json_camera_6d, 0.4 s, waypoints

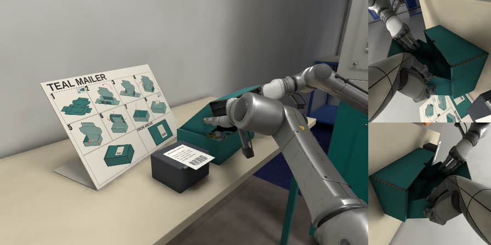R 214 -76 854, -73 11 67, -62 28 -73, 0, tips 18 45 132, 24 59 134, 6 60 134, -11 58 131. L 70 -9 689, -73 12 68, -63 29 -72, 0, tips 18 -45 132, 25 -60 134, 7 -60 134, -11 -60 131. Base. Camera 372, -1 -93 -36
{"right": {"position": [0.214, -0.076, 0.854], "rotation": [0.271, 0.953, 0.136, -0.623, 0.281, -0.730], "gripper": 0.000, "thumb": [0.018, 0.045, 0.132], "index": [0.024, 0.059, 0.134], "middle": [0.006, 0.060, 0.134], "ring": [-0.011, 0.058, 0.131]}, "left": {"position": [0.070, -0.009, 0.689], "rotation": [0.281, 0.950, 0.135, -0.628, 0.288, -0.723], "gripper": 0.000, "thumb": [0.018, -0.045, 0.132], "index": [0.025, -0.060, 0.134], "middle": [0.007, -0.060, 0.134], "ring": [-0.011, -0.060, 0.131]}, "base": [0.000, 0.000, 0.000]}

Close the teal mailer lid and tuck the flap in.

{"right": {"position": [0.220, -0.051, 0.859], "rotation": [0.187, 0.958, 0.216, -0.629, 0.285, -0.723], "gripper": 0.000, "thumb": [0.019, 0.060, 0.126], "index": [0.023, 0.049, 0.130], "middle": [0.006, 0.058, 0.133], "ring": [-0.011, 0.057, 0.131]}, "left": {"position": [0.077, 0.015, 0.693], "rotation": [0.190, 0.959, 0.209, -0.628, 0.282, -0.726], "gripper": 0.000, "thumb": [0.019, -0.060, 0.126], "index": [0.023, -0.051, 0.131], "middle": [0.007, -0.058, 0.133], "ring": [-0.011, -0.058, 0.130]}, "base": [0.000, 0.000, 0.000]}
